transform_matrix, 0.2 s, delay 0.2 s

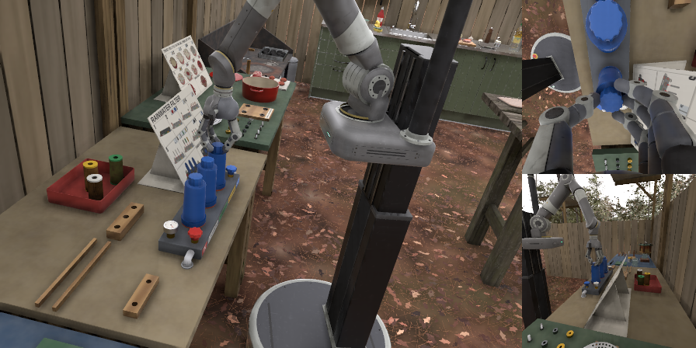R 482 -86 206, 0 0 -100, 94 -35 0, 35, tips 0 -26 176, 30 17 175, 0 33 179, -30 17 176. Base. Camera 477 1195 813, -10 -87 -48, -99 5 12
matrix: 0.354 0.935 -0.001 0.482 0.935 -0.354 0.005 -0.086 0.004 -0.003 -1.000 0.206; gripper: 0.035; thumb: 0.000 -0.026 0.176; index: 0.030 0.017 0.175; middle: 0.000 0.033 0.179; ring: -0.030 0.017 0.176
base: 0.000 0.000 0.000

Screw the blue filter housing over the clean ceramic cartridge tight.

matrix: 0.949 0.316 0.001 0.484 0.316 -0.949 0.002 -0.087 0.001 -0.002 -1.000 0.206; gripper: 0.020; thumb: 0.000 -0.010 0.170; middle: 0.000 0.013 0.174
